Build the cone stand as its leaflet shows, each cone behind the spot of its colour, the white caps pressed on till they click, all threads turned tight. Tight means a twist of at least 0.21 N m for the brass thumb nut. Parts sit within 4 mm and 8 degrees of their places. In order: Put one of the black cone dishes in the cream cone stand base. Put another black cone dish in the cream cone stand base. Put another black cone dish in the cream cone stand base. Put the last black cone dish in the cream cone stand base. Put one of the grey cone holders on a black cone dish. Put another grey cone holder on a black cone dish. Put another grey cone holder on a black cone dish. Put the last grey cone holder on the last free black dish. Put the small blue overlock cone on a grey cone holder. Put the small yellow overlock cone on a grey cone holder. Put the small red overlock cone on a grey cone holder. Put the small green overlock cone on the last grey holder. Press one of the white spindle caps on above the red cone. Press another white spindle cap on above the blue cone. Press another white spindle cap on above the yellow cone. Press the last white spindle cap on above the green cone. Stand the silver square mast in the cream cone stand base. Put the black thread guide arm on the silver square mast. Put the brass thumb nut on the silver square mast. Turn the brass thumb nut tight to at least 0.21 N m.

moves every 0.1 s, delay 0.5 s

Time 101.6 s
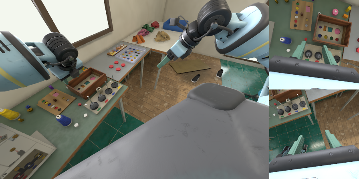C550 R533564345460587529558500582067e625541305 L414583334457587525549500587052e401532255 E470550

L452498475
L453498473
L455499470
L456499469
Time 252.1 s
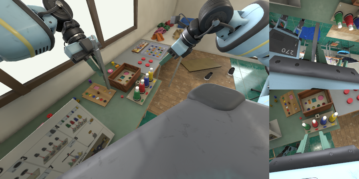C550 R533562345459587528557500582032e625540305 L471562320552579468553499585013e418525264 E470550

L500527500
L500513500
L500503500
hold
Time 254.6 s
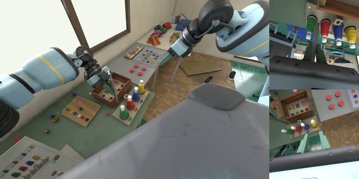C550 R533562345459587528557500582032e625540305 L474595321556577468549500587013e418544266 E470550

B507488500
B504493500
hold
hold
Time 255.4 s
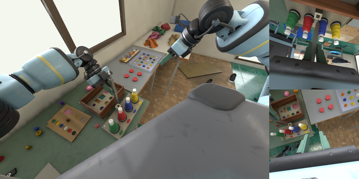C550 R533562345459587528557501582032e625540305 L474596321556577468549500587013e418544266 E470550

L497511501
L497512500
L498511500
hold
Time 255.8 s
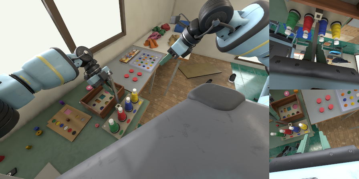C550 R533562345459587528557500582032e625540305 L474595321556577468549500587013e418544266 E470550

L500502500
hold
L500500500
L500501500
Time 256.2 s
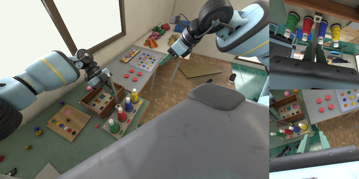C550 R533562345459587528557500582032e625540305 L473599321556577468550500587013e418546266 E470550

L501506499
L502510497
L502508497
hold
L500502500
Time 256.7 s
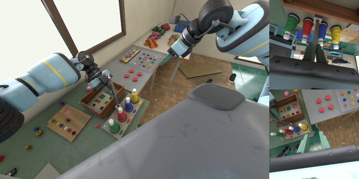C550 R533562345459587528557500582032e625540305 L473601321556577468549500587013e418547266 E470550

L500504501
L500505501
L500505500
L500505500
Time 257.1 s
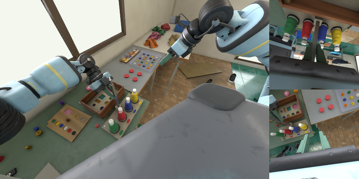C550 R533562345459587528557500582032e625540305 L474604320556577468550500587013e418548266 E470550

L500504500
L500502500
hold
hold
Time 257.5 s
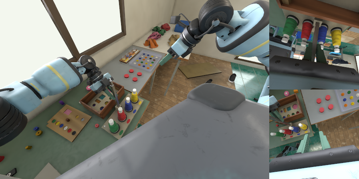C550 R533562345459587528557500582032e625540305 L474605321556577468550500587013e418549266 E470550

L500508500
L500516500
L500518500
L500514500
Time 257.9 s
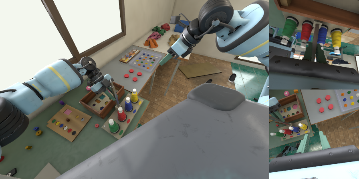C550 R533562345459587528557500582032e625540305 L474607321556577468550500587013e419550266 E470550

L500510500
L500507500
hold
hold
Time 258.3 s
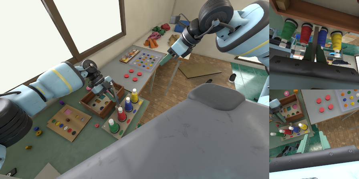C550 R533562345459587528557500582032e625540305 L474612320556577468550500587013e419552266 E470550

hold
L500502500
L500501500500500500513
hold
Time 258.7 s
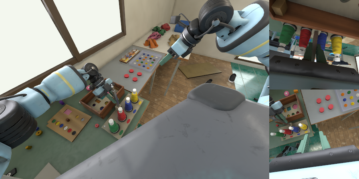C550 R533562345459587528557500582032e625540305 L474615321556577468549500587013e421555266 E470550

hold
hold
R498500500500500500514 L499498501
R489503500500499500500 L493491504
R477507500500497500500 L488481507
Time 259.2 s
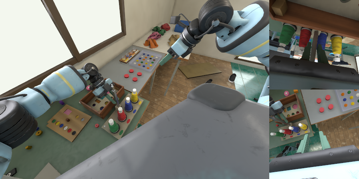C550 R533562345459587528557500582032e625540305 L474615321556576468549500587026e421555266 E470550

R463511500500496500500 L484468509
R453514500500495500500 L485457508
R449515499500495500500 L490450505
R448514499500495501500 L497447501
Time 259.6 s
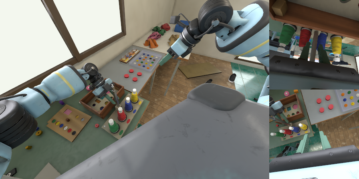C550 R532562345459587528557500582041e625540306 L473615321556577468549500587026e421555266 E470550

R448514499500495501500e457507527 L500446499500501500500
R449515499500494500500e457506523 L498448496501501501500
R449514499501494500500e455507520 L491453487502503503500
R448514499501494501500e454508517 L483460478504506506500
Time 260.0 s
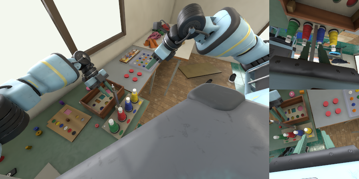C550 R515568345458587525551500586046e614543317 L467599324556577468549500587026e420548267 E470550

R448515499500495501500e454509513 L475476468506509509500
R448514499500495501500e453508510 L470487463508511511500
R448514499500494500500 L468495462509512511500
R449516499500494500500 L467501463509512511500
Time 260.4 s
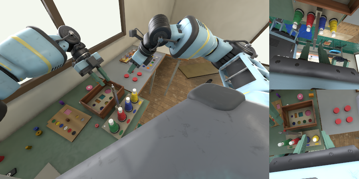C550 R493574345456587521544500590046e595547329 L466576323554578469550499586026e418536266 E470550

R449514499501495501500 L466500465510511511500e469481464
R449514499500495501500 L466500466510511510500e472484464
R449514499500494500500 L466499467510512510500
R449516500500494500500 L466500468510512510500
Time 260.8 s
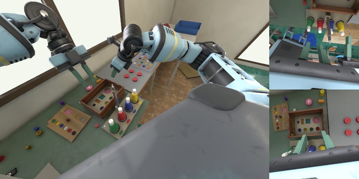C550 R470581344454587517536501593046e574550335 L455567310538588471562499578026e405524256 E470550

R452516500500495501500 L466498471511511509500
R459520500500496501500 L466498472512511508500
R475522500 L465499474512511508500
R490520500501499501500 L465498475512511507500
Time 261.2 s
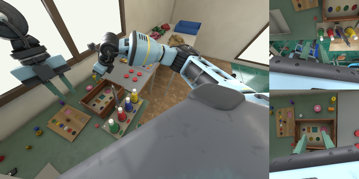C550 R447587343452587513528501596046e553553336 L440567294519596480575498566026e391516241 E470550

R498512502 L465498476512511507500
R500505501 L465497478513511507500e485512447
R500500500500500500500 L465497479513512506500e489514446
L464498480513512505500e492518442
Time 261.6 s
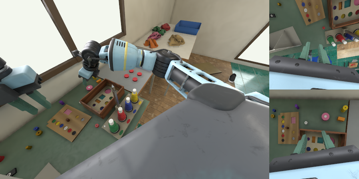C550 R428595343452587510521501598046e533556331 L425566281504600496585499552026e380515223 E470550

L464497482514511504500
L464497483514511503500
L465496484514511503500
L467497485513510503500
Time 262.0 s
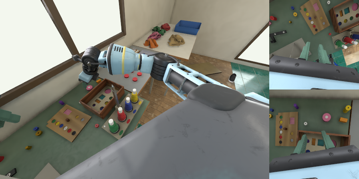C550 R427600343451586510521500598046e531558330 L409564271495599516593499537026e372519200 E470550

L475499489510508503500
L484500493506505502500
L492500497503502501500
hold
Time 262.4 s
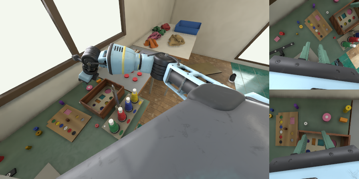C550 R427599343451587510521500598046e531558330 L393563263494593537598499520026e370529175 E470550

hold
hold
B500500502
B500500508
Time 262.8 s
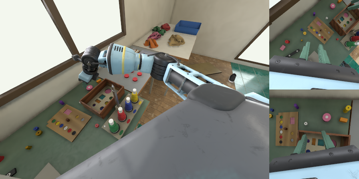C550 R427599343451587510521500598046e531558330 L384562258495587550600500509026e374537159 E470550

B500500518
B500501527
B500501536
L500500500 B500500544
B500500552
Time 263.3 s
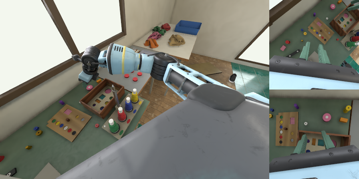C550 R427599343451587510521500598046e531558330 L384562258495587550600500509026e374538158 E470550

B500500559
R500500500 B500500565
B501500570
B501501574
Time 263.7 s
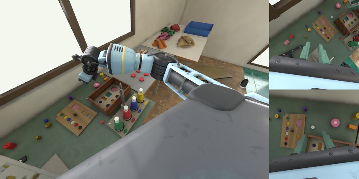C550 R427599343451587510520500598046e533558329 L384563258495587550600500509026e373538161 E470550

B500501577
B500501579
B500500581
B500500581
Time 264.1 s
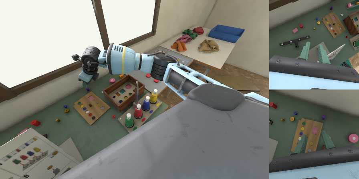C550 R427599343451587510521500598046e534558329 L384562258495586550600500509026e372538162 E470550

B501500579
B501501576
B500501573
B500500570
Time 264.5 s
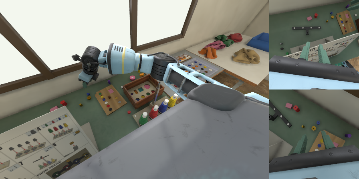C550 R427599343451587510521500598046e535558329 L384562258495586550600500509026e372538163 E470550

B500500565
B500500558
B500500551
B501500543
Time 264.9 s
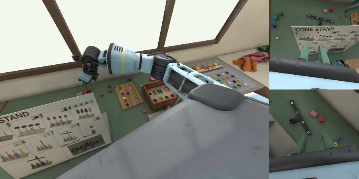C550 R427599343451587510521500598046e534558329 L384562258495586550600500509026e372538162 E470550

B501501534
B500501526
B500500517
B500500508
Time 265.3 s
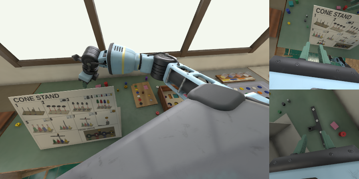C550 R427599343451587510521500598046e533558329 L384562258495586550600500509026e373538161 E470550

hold
hold
hold
hold
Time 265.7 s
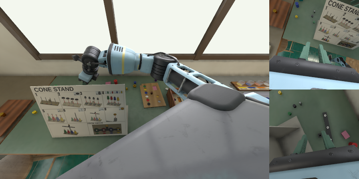C550 R427599343451587510521500598046e532558329 L384563259495586550600500509026e374538159 E470550

R500493500
R500488501
R501495503
R502509505
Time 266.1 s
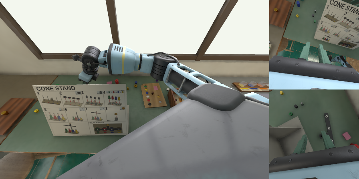C550 R427599343451587510521500598046e531558330 L384562258495587550600500509026e374538158 E470550

R503525507500501500500
R503537509
R504544510
R504542509500501500500
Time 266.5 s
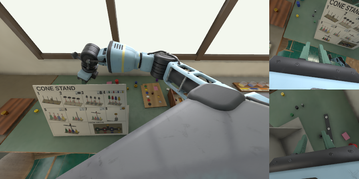C550 R427596343451586510520500598046e531557330 L384562258495587550600500509026e374538158 E470550

R503534506
R501523504
R500511502
hold
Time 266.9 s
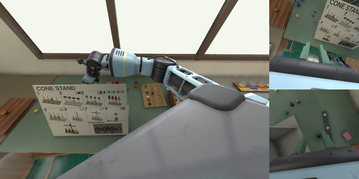C550 R428608346451586511521500598046e532562329 L384562258495587550600500509026e374538158 E470550

hold
R501508499
R502517499
R501524499500499500500
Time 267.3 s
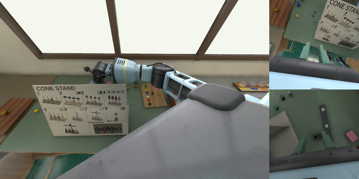C550 R429621349451587511522500597046e532569327 L384562258495587550600500509026e374538158 E470550

R500526500
R500524500
R501517500500500500460
R500510500500500500460
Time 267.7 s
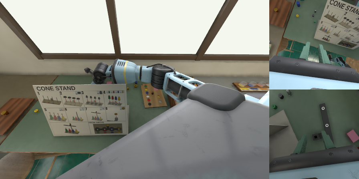C550 R429624349451587511522500597046e532570327 L384562259495586550600500509026e374538158 E470550

R500505500501500500460
hold
hold
hold
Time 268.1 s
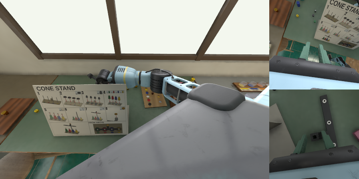C550 R429634348451586510521500598046e531575325 L384562258495587550600500509026e374538158 E470550

hold
hold
R500489500
R500475500
